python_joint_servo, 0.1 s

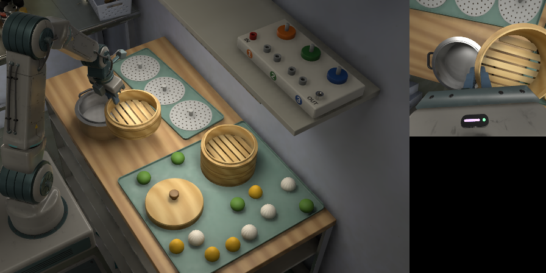R joints -42 19 -5 122 -4 26 19, 431 271 149, 21 9 -97, 37 -93 -1, 12. Torso joints 537. Base. Camera -54 -1014 1442, 37 56 -74, 85 -53 2
arm.servo_j([-0.735, 0.332, -0.087, 2.129, -0.063, 0.454, 0.329])
arm.gripper.move(0.012)
torso.move(0.537)
base.move(0.000, 0.000, 0.000)

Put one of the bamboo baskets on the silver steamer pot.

arm.servo_j([-0.825, 0.357, -0.100, 2.088, -0.089, 0.482, 0.428])
arm.gripper.move(0.000)
